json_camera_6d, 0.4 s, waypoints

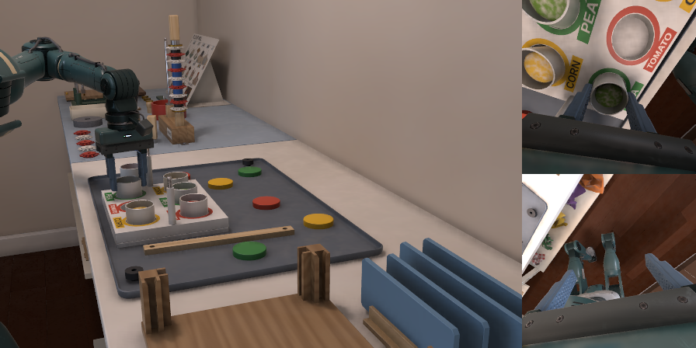R -415 -45 715, 2 96 29, -27 28 -92, 110. L -283 18 1315, 2 96 28, -87 16 -46, 53. Base. Camera 448, -2 -96 -29
{"right": {"position": [-0.415, -0.045, 0.715], "rotation": [0.963, 0.062, -0.264, -0.270, 0.283, -0.920], "gripper": 0.110}, "left": {"position": [-0.283, 0.018, 1.315], "rotation": [0.486, 0.239, -0.840, -0.873, 0.157, -0.461], "gripper": 0.053}, "base": [0.000, 0.000, 0.000]}

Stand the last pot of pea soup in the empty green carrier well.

{"right": {"position": [-0.415, -0.045, 0.715], "rotation": [0.963, 0.062, -0.263, -0.270, 0.283, -0.920], "gripper": 0.110}, "left": {"position": [-0.283, 0.021, 1.316], "rotation": [0.487, 0.239, -0.840, -0.873, 0.157, -0.461], "gripper": 0.068}, "base": [0.000, 0.000, 0.000]}
